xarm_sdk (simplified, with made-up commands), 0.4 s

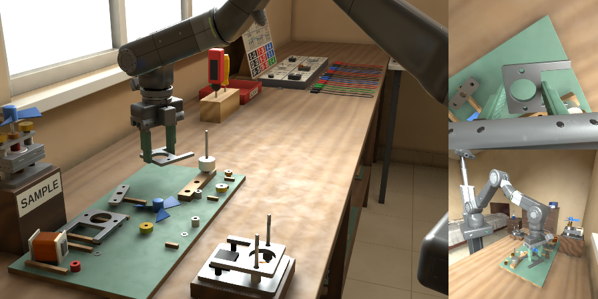R 754 120 75, 0 0 -100, -9 -100 0, 53. Base. Camera -18 809 466, 61 -72 -35, -76 -65 0
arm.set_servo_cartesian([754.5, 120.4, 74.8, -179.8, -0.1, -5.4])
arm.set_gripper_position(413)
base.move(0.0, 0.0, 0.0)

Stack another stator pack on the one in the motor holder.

arm.set_servo_cartesian([678.5, 150.8, 120.4, -180.0, 0.2, 15.8])
arm.set_gripper_position(336)
base.move(0.1, 0.2, 0.0)
